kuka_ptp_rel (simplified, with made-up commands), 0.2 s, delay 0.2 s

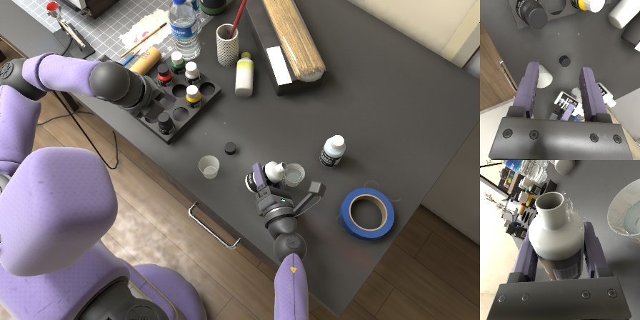R joints 60 63 -67 102 -17 16 -51, 466 -111 65, 58 80 -16, 49 -50 -71, 43. L joints 102 46 -65 118 -100 102 144, 405 120 165, 41 -5 -91, 88 -23 41, 42. Torso joints 202. Camera 160 -294 920, 31 26 -91, 65 -76 0

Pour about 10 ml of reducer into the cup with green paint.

R: PTP_REL {A1 -2.51, A2 1.77, A3 3.89, A4 -0.66, A5 -0.49, A6 5.52, A7 -6.22}
R: GRIP(37.0)
